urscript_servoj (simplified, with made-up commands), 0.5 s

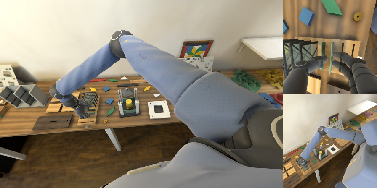R joints 85 -3 -119 82 -66 -17 16, 758 165 76, 27 -10 -96, -90 31 -29, 13, tips 0 -18 177, 15 17 178, -15 17 178. Torso joints 890. Base. Camera 128 -33 901, 58 -26 -77, -40 -91 0
servoj([1.4920, -0.0602, -2.0806, 1.4352, -1.1502, -0.3003, 0.2877])
rq_move(233)
set_thumb([0.000, -0.018, 0.177])
set_index([0.015, 0.017, 0.178])
set_middle([-0.015, 0.017, 0.178])
set_torso([0.890])
set_base([0.000, 0.000, 0.0000])

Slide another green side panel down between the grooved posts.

servoj([1.4655, -0.0659, -2.0938, 1.4073, -1.1301, -0.3155, 0.2697])
set_thumb([0.000, -0.018, 0.176])
